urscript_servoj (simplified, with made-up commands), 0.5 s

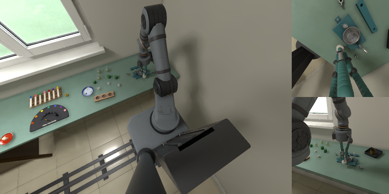R joints 28 -21 36 116 -8 32 -105, 531 -108 90, -1 0 -100, 100 0 -1, 15. Torso joints 768. Base. Camera -6 141 800, 39 -19 -90, -44 -90 0
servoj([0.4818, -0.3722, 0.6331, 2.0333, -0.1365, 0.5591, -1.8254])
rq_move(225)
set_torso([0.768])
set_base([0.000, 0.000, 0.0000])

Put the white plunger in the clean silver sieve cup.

servoj([0.4189, -0.3079, 0.7231, 1.6621, -0.2315, 0.8933, -1.9170])
rq_move(255)
